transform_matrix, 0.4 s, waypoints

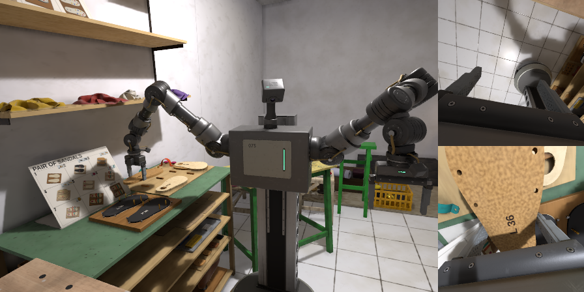R 169 -703 104, 0 0 -100, 11 99 0, 93. L 456 439 221, 0 0 -100, 0 -100 0, 110. Base. Camera 1273 282 568, -89 -40 -22, -40 92 -5
right matrix: -0.994 0.108 -0.005 0.169 0.108 0.994 0.005 -0.703 0.005 0.004 -1.000 0.104; gripper: 0.093
left matrix: 1.000 0.001 0.001 0.456 0.001 -1.000 0.001 0.439 0.001 -0.001 -1.000 0.221; gripper: 0.110
base: 0.000 0.000 0.000

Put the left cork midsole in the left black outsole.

right matrix: -0.999 0.047 -0.002 0.329 0.047 0.999 0.003 -0.666 0.003 0.003 -1.000 0.098; gripper: 0.083
left matrix: 1.000 0.001 0.000 0.456 0.001 -1.000 0.000 0.439 0.000 0.000 -1.000 0.221
